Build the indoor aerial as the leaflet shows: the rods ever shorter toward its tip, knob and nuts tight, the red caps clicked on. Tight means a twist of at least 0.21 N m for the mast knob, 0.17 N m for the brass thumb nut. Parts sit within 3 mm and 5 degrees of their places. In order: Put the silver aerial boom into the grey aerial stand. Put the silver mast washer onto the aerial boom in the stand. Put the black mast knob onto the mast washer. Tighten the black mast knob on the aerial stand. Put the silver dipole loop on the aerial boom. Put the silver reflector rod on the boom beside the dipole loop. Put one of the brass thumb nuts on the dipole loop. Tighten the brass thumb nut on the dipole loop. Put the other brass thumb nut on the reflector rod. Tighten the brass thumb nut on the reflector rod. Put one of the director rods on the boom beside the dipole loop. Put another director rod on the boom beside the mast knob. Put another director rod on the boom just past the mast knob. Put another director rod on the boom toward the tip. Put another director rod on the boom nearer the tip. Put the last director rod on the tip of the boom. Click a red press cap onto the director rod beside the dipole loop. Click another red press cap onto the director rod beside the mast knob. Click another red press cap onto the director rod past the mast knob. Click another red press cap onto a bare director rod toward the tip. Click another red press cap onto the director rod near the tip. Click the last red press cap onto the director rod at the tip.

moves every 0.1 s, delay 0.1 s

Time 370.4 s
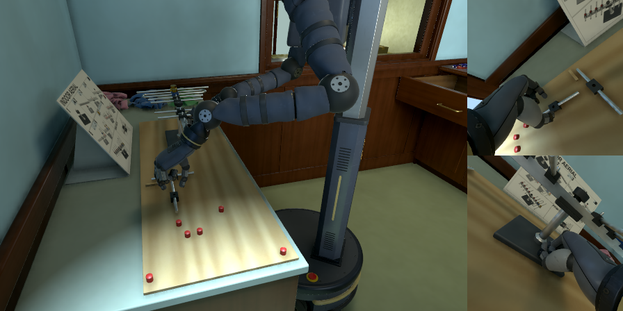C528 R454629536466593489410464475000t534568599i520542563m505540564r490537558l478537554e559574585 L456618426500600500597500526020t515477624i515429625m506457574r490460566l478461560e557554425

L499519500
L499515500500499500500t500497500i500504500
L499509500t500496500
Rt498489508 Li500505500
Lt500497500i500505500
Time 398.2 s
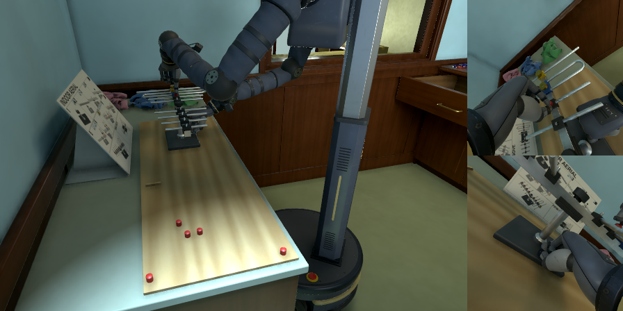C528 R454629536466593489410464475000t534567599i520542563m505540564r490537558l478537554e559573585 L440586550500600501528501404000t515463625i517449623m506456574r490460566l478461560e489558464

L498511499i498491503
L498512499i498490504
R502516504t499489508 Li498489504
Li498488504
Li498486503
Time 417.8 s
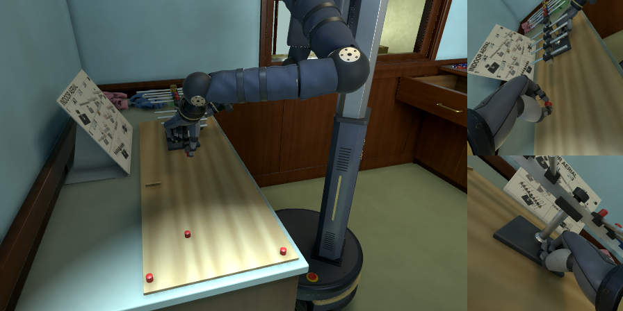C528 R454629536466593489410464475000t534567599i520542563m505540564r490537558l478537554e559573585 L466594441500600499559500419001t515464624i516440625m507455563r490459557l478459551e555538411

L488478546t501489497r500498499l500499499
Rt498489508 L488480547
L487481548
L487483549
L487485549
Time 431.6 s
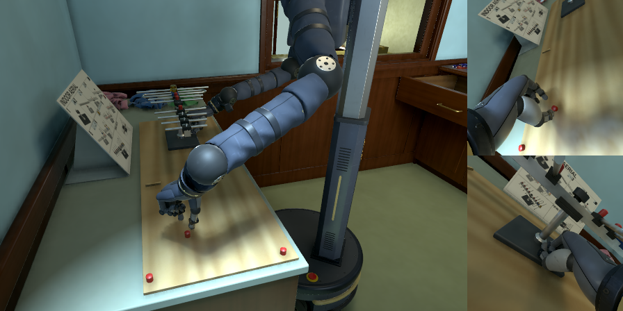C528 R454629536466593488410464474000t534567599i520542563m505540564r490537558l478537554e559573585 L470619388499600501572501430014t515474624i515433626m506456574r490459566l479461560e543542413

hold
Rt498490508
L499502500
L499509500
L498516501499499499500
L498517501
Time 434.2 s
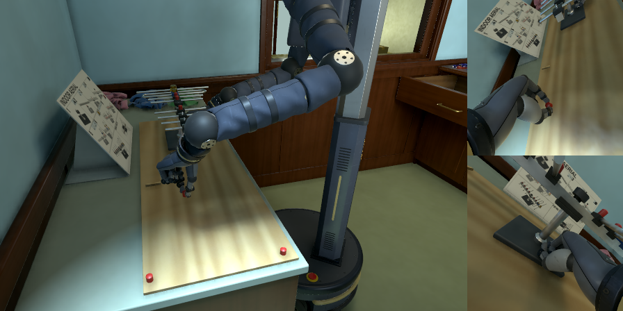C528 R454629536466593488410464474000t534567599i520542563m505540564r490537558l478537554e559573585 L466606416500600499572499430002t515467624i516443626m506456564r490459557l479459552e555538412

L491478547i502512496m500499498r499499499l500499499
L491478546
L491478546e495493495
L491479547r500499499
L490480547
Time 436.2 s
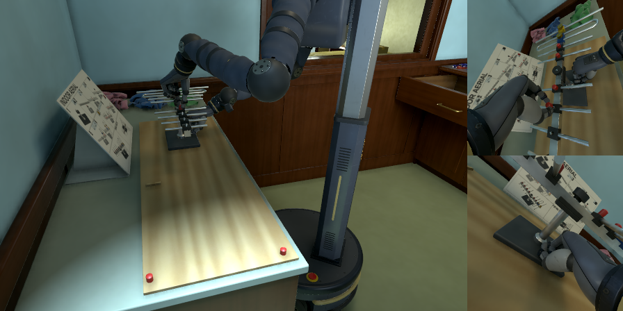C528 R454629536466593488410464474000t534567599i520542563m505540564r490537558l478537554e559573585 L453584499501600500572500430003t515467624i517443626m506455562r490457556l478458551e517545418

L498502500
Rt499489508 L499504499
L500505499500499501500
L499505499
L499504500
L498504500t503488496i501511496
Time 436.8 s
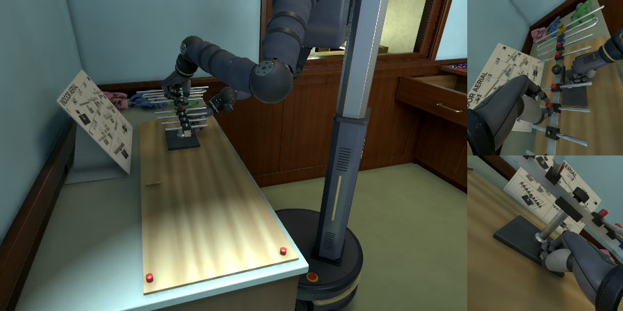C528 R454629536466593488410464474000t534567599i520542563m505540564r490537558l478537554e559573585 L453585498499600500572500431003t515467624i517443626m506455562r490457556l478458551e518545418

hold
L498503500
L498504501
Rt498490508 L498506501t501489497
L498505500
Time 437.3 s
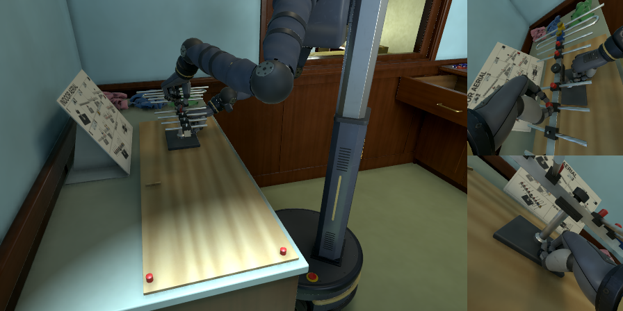C528 R454629536466593488410464474000t534567599i520542563m505540564r490537558l478537554e559573585 L453587498500600500572500431003t517467624i516443626m506455562r490457556l478458551e519546419

hold
hold
hold
L498503501t500483494i503517493m500500501
L498506501t501478492i504521491
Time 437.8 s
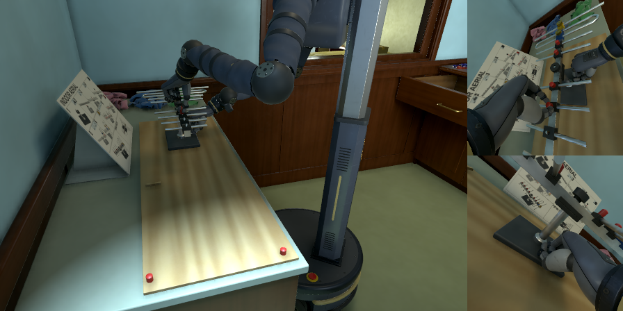C528 R454629536466593488410464474000t534567599i520542563m505540564r490537558l478537554e559573585 L453588498499600500572500431003t517467624i516443626m506455562r490457556l478458551e519546419

L498507500i504521490
L498509500t501477491i504521491
L498510500
L498509500
R503516504 L498510500
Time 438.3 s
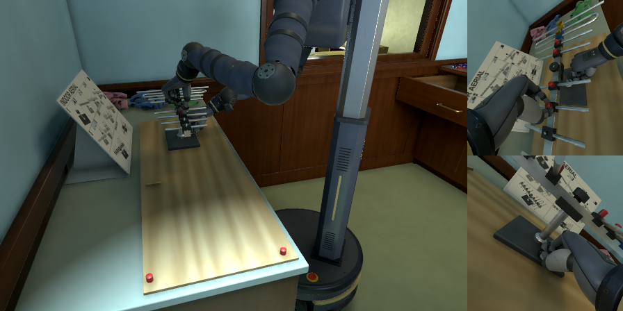C528 R454629536466593489410464475000t534567599i520542563m505540564r490537558l478537554e559573585 L453589498499600500572501431002t516467624i516444625m506455563r490457556l478458551e520547419

Rt499490509 L497511500
Lt501478492i504522490m500500499
R502517504
hold
Rt499490508
hold
L496502500t501488497i501511496
L497502500500501499500t501500500i499500500
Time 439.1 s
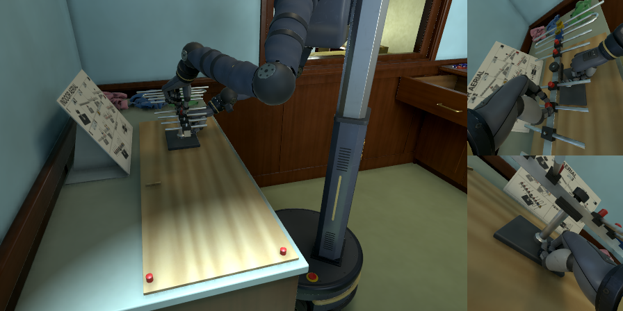C528 R454629536466593488410464475000t534568599i520542563m505540564r490537558l478537554e559573585 L453589499500600500572500431003t516468624i517445625m506455562r490457556l478458551e519547419

L497502500t500501500i500499500
Rt499489508 L498502499t500502499i500497500
R502516504 Lt500503500i500496500
Lt500505500i500491500m500500502r500501502l500501501
Lt500503500i499492500m500501507r500502506l501503503
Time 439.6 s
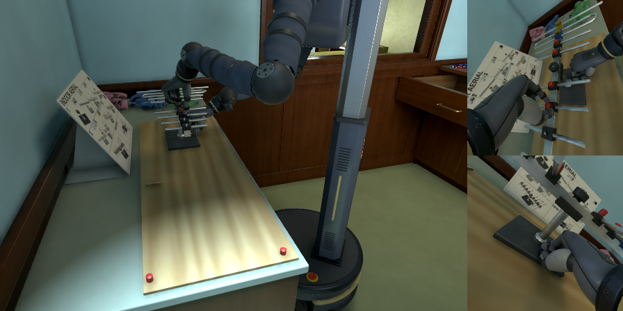C528 R454629536466593488410464475000t534567599i520542563m505540564r490537558l478537554e559573585 L453589498500600500572500430010t516472624i517439625m506455563r490458556l478459551e519546419

Lt499500500m500501505r500501505l501502505
Li499498500m500501507r500501503
Li499500500m500500505r500500502l500500502
L498501500m500500505r500500502l500500502
Lr500500502
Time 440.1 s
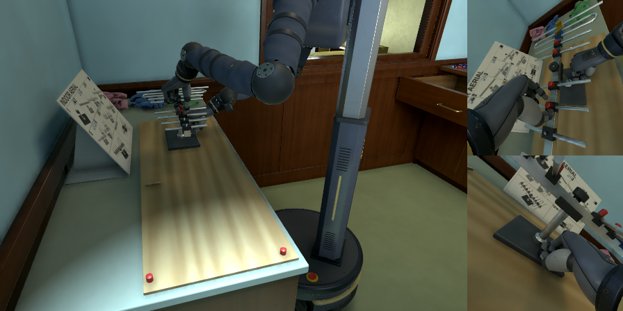C528 R454629536466593488410464474000t534567599i520542563m505540564r490537558l478537554e559573585 L453589498500600500572501430012t515472624i515434625m506457573r490459563l478461557e519546419

Rt498490509 Lm500500502r500500502l500500502
Lr500500502
L498500499r500500502l501500502
L498492495500499500500r500500502
L498484489500497500500
L499488473500492499500
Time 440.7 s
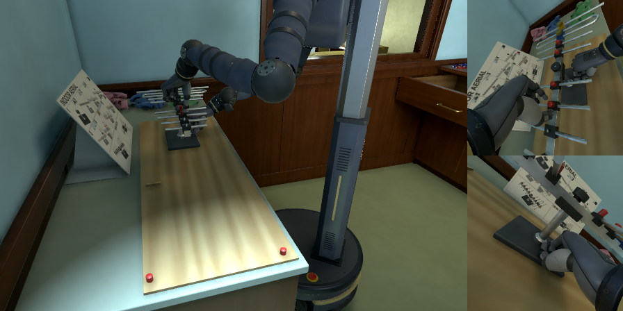C528 R454629536466593488410464474000t534567599i520542563m505540564r490537558l478537554e559573585 L453585496499600500573501432012t515472624i515434625m507457574r490459566l479461559e520544416

L499496457500486499500
L499500449500484500500e538492488
L498502447499483500500
L498505446499483499500
L499507447499483499500
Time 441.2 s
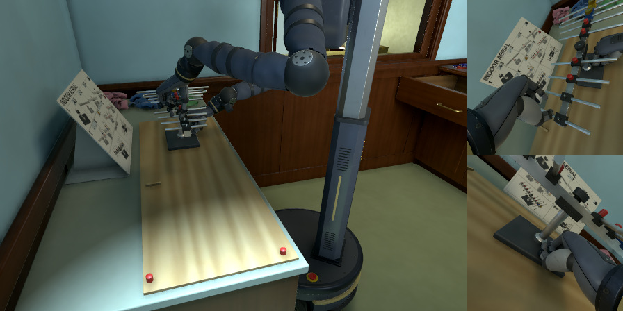C528 R454629536466593488410464474000t534567599i520542563m505540564r490537558l478537554e559573585 L454584469500600501590501456012t515472624i515434625m507457574r490459566l479461559e539539410

L499509447499483499500
L498511447499483500500
L498513448499484500500
L499514449500484500500
L499515449500483500500
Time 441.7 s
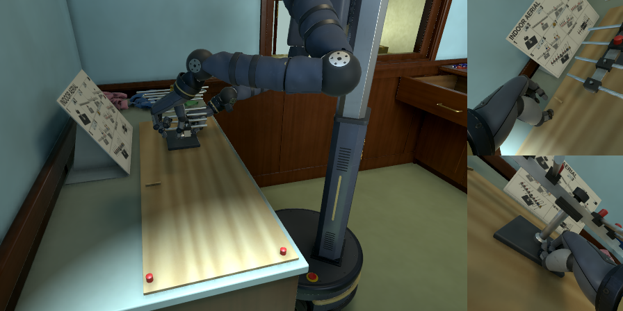C528 R454629536466593488410464474000t534567599i520542563m505540564r490537558l478537554e559573585 L454589440500600501599501486012t515472624i515434625m507457574r490459566l479461559e554540413

L499515449499483499500
L498516449499483499500
Rt499489508 L498516449499483500500
R503516504 L499517450499483500500
L499517451499484500500
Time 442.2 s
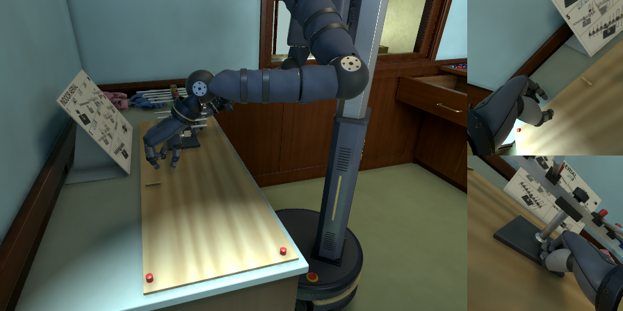C528 R454629536466593488410464474000t534567599i520542563m505540564r490537558l478537554e559573585 L455598411500600500598500519012t515472624i515434625m507457574r490459566l479461559e558543416

L498517450499484500500
L499517449500483500500
L499516450500483500500e488504500
L499516450499483499500e484503499
L498517450499483499500e481504500
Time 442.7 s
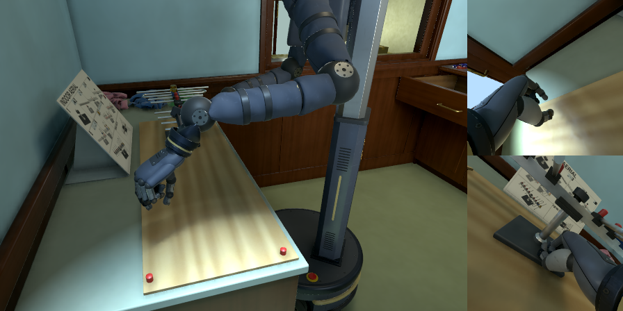C528 R454629536466593488410464475000t534567599i520542563m505540564r490537558l478537554e559573585 L455607380501600501585499552012t515472624i515434625m507457574r490459566l479461559e552546417

L498517450499484500500
L499517452499484500500
L498516456499484500500
L498517468499489500500
L498515480
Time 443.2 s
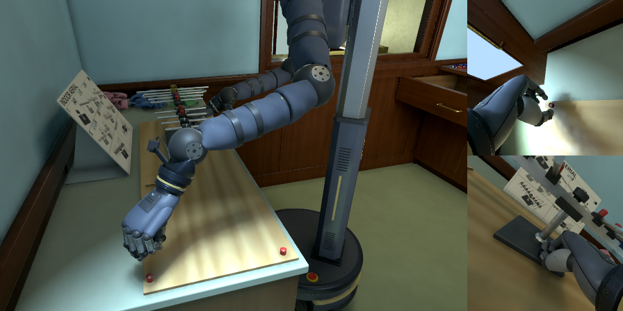C528 R454629536466593488410464475000t534567599i520542563m505540564r490537558l478537554e559573585 L456616359500600501570499571012t515472624i515434625m507457574r490459566l479461559e539547416

L498509491499499500500
hold
R503515504 L498501500
hold
hold
L497509501
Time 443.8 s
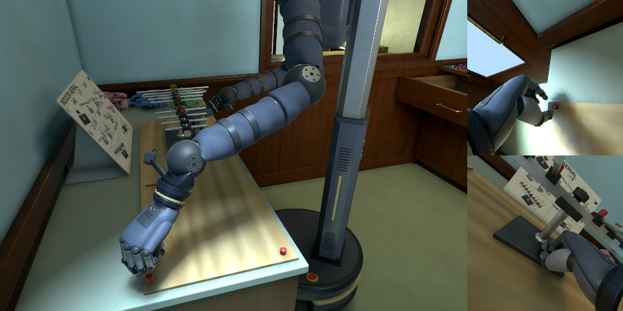C528 R454629536466593488410464475000t534567599i520542563m505540564r490537558l478537554e559573585 L456618356500600500570500572012t515472624i515434625m507457574r490459566l479461559e536547416

L497517502499500500500
L497519501
L498516500t500496500i500504500
L499509500i500505500
Lt500496500i500505500
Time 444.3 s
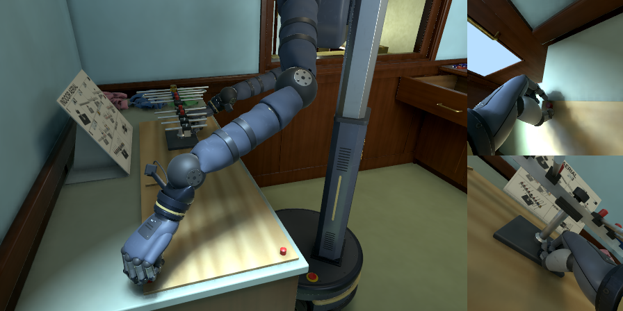C528 R454629536466593488410464475000t534567599i520542563m505540564r490537558l478537554e559573585 L455626356500600499570500572008t515470624i515437625m507457574r490459566l479461559e532550419

Lt500496500i501505500
Li501505500
Lt500496500i501505500
Lt500498499i500503499
Lt501494498i501506497m500500498r500500499l500500499
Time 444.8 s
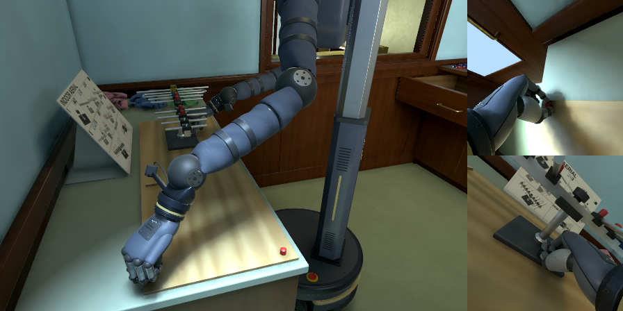C528 R454629536466593488410464475000t534567599i520542563m505540564r490537558l478537554e559573585 L455626356500600499570501572003t515467625i516441626m506457574r490459566l479461559e532550419

Lt501490497i501510496m500500497r500500497l500500497
Lt501489497m500500497
Lm500500497r500500497l501500497
Rt499490509 Li502510497m500500497r500500497l501499497
Lm500500497
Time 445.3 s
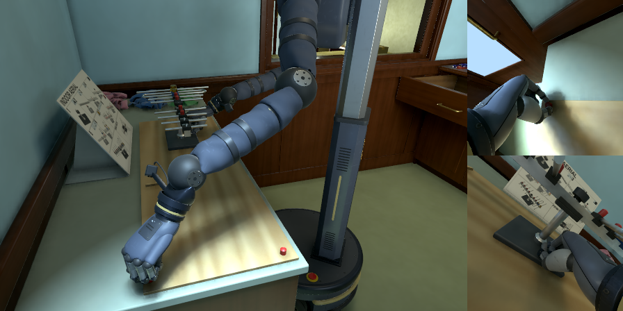C528 R454629536466593488410464475000t534567599i520542563m505540564r490537558l478537554e559573585 L455626356500600499570500572002t515466624i516442625m507456570r490459562l479461555e532550419

Lm500500497r500500497l500500498
Lm500500497l500500498
Rt499491507 Lm500500497r500499497
hold
L499494502m500500497r500499498l500499499
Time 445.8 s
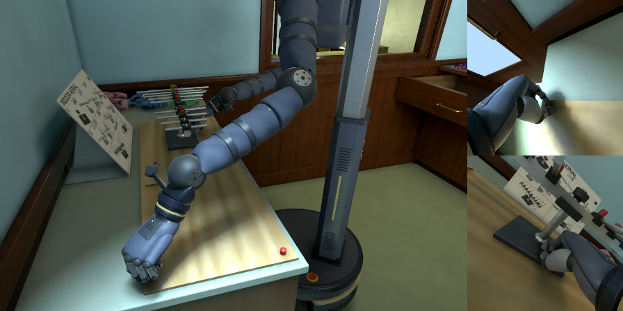C528 R454629536466593488410464475000t534568599i520542563m505540564r490537558l478537554e559573585 L455626356500600499570501572002t515466624i516442625m507456565r490459558l479460552e532550419

L499484505
Rt498490507 L499479516500504499500
L499479533500511499500m500499499r499499499l500499499
L500481545500515500500
L500483550501516500500
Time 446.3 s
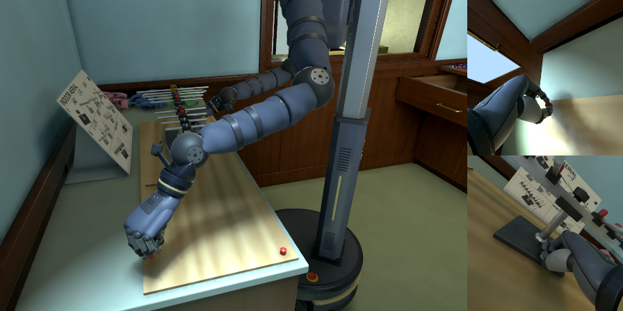C528 R454629536466593488410464475000t534568598i520542563m505540564r490537558l478537554e559573585 L456615369500600499579501562003t515466624i517442625m507455563r490458556l478459551e545549418

Rt499491508 L499484551501516500500
L499484552501516500500
L499484552501517499500
L499484552501517499500e514490495
L499484552501516500500
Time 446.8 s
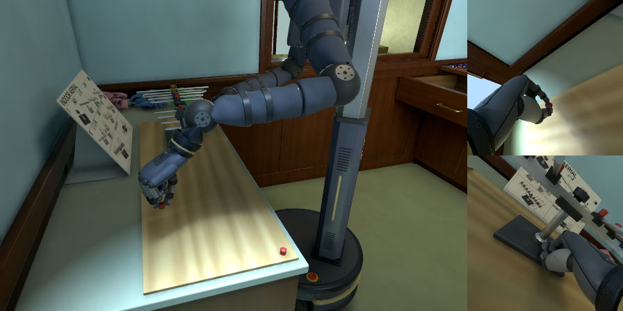C528 R454629536466593489410464475000t534568598i520542563m505540564r490537558l478537554e559573585 L456604401500600499595500532003t515466624i517442625m507455563r490458556l478458551e557546418

L499484551501516500500
L499484551501517499500t502489497r500499499
L499485552501517499500
L498485552501516499500
L498484551501516500500
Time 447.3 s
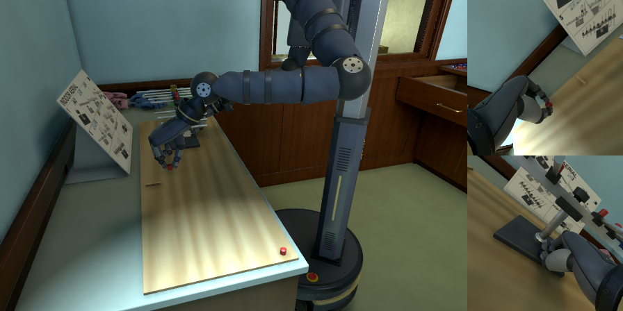C528 R454629536466593489410464475000t534568598i520542563m505540564r490537558l478537554e559573585 L456596426500600499600500505002t516466624i516442625m507455563r490457556l478458551e559543416

L499484550501516500500
L500484551501516499500
L499484551501516499500
L499485551501516500500
L498485551500516500500e474494492
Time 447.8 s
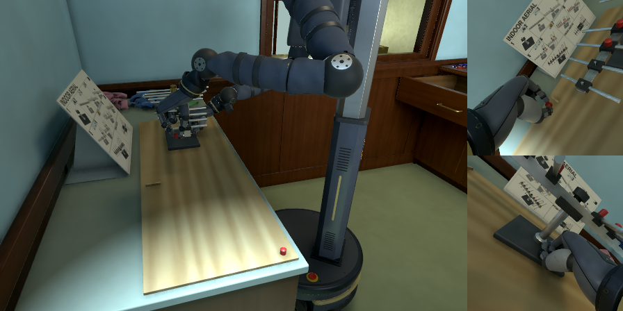C528 R454629536466593489410464475000t534568598i520542563m505540564r490537558l478537554e559573585 L457586457500600500596500471002t516466624i516442625m507455563r490457556l478458551e552541413

L499486551500516499500
Rt498490508 L499490551501516499500
L499494550501516500500
L498500542501514500500
L498507529501509499500
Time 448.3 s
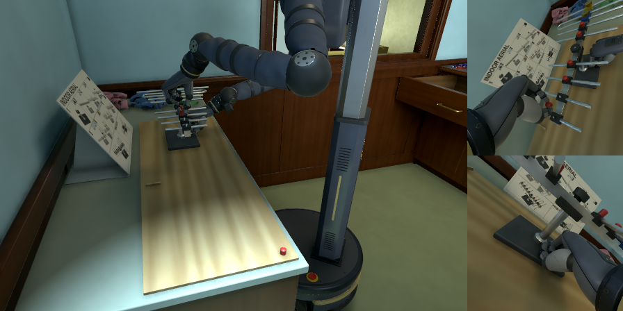C528 R454629536466593489410464475000t534568598i520542563m505540564r490537558l478537554e559573585 L457582483500600499584499446002t516466624i516442625m507455563r490457556l478458551e533539411

L498509516501504500500
hold
L499502501
hold
L498501500
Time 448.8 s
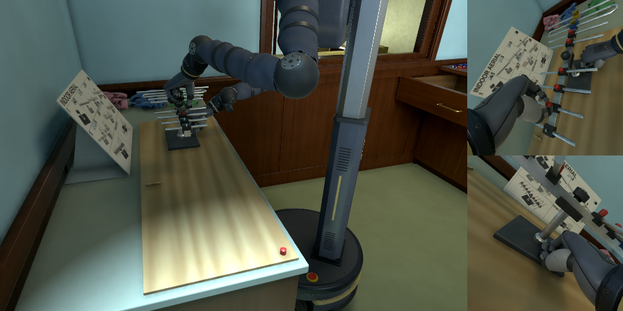C528 R454629536466593488410464475000t534568598i520542563m505540564r490537558l478537554e559573585 L457584485500600500583500444002t516466624i516442625m507455563r490457556l478458551e531541412

hold
hold
L497501500
hold
L498501500
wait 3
L498503500
L498505499499500499500
